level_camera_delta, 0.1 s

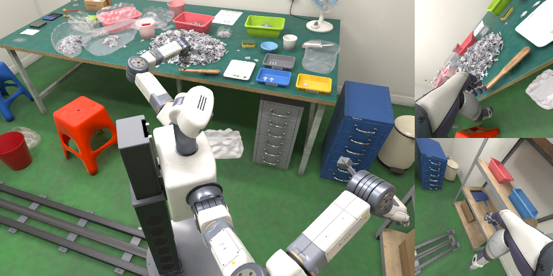R 426 708 399, 0 100 0, 96 0 28, 96, tips 15 -12 123, 21 106 124, 4 106 125, -13 107 122, -28 104 102. L -151 884 1533, -17 98 10, -16 8 -98, 40, tips 15 -19 124, 21 -74 125, 4 -75 125, -13 -75 121, -28 -77 109. Base. Camera 1252, -2 70 72, 100 3 0

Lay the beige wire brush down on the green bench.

R500500500t500500500 L495497483499500500501t500501500i500500500m500500500r501500500l500500500
